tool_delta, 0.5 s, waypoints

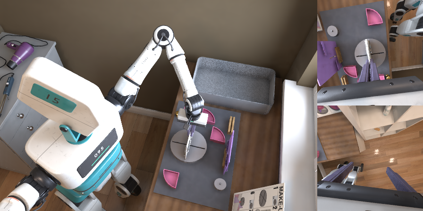R -216 1062 29, 0 100 0, -58 0 -81, 128. L 126 1255 682, 0 100 0, -97 0 26, 4. Base. Camera 1418, -2 83 56, 100 2 0

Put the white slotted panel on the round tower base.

R500500500 L500500506500500500532
